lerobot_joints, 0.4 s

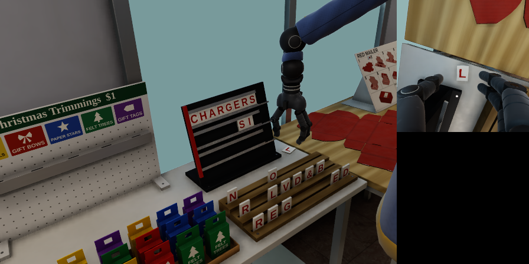R joints 93 59 -122 102 -61 -4 -54, 678 -473 58, -1 0 -100, -100 -9 1, 79, tips 0 -56 181, 15 45 181, -15 45 181. Torso joints 846. Camera 78 490 627, 69 -58 -43, -67 -74 -9
{"j1.pos": 93.0, "j2.pos": 58.9, "j3.pos": -122.4, "j4.pos": 101.5, "j5.pos": -60.8, "j6.pos": -4.3, "j7.pos": -53.8, "grip.pos": 52, "thumb_x.pos": 0.0, "thumb_y.pos": -56.3, "thumb_z.pos": 181.3, "index_x.pos": 15.2, "index_y.pos": 45.4, "index_z.pos": 181.1, "middle_x.pos": -15.2, "middle_y.pos": 45.5, "middle_z.pos": 181.1, "t1.pos": 845.7}

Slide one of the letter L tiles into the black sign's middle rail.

{"j1.pos": 91.0, "j2.pos": 58.2, "j3.pos": -122.4, "j4.pos": 100.3, "j5.pos": -59.2, "j6.pos": -5.0, "j7.pos": -54.4, "grip.pos": 42, "thumb_x.pos": 0.0, "thumb_y.pos": -47.3, "thumb_z.pos": 174.9, "index_x.pos": 15.2, "index_y.pos": 37.6, "index_z.pos": 164.8, "middle_x.pos": -15.2, "middle_y.pos": 37.7, "middle_z.pos": 164.8, "t1.pos": 845.8}
